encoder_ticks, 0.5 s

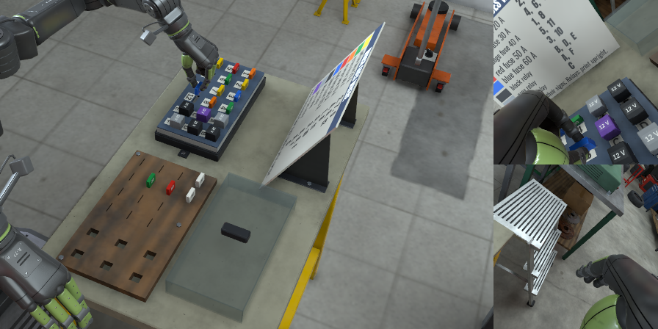R joints 114 36 -72 63 -104 94 -156, 597 -272 283, 0 0 -100, 100 0 0, 96, tips 15 -12 123, 21 106 124, 4 106 125, -13 107 122, -28 104 102. L joints 90 87 -68 108 80 -77 26, 442 449 103, 0 0 -100, -100 -9 0, 0, tips 15 -37 124, 16 -56 125, 7 -44 64, -10 -42 57, -22 -41 51. Torso joints 245. Camera 1019 -614 1138, -26 63 -73, 89 45 7
3344,2460,1228,2762,865,3118,278,96,15,-12,123,21,106,124,4,106,125,-13,107,122,-28,104,102,3070,3039,1272,3273,2961,1168,2343,0,15,-37,124,16,-56,125,7,-44,64,-10,-42,57,-22,-41,51,245

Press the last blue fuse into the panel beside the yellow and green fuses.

3344,2459,1227,2761,865,3117,277,96,15,-12,123,21,106,124,4,106,125,-13,107,122,-28,104,102,3035,3117,1278,3110,3046,1225,2110,0,16,-48,120,18,-46,121,7,-44,63,-10,-42,57,-21,-41,51,245
